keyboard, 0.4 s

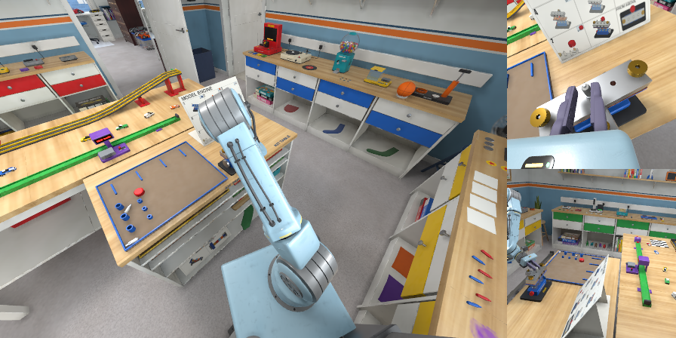R -78 546 676, -43 37 82, 89 0 46, 21. Base. Camera 695, 0 75 66, 100 0 0

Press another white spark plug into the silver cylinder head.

> r46
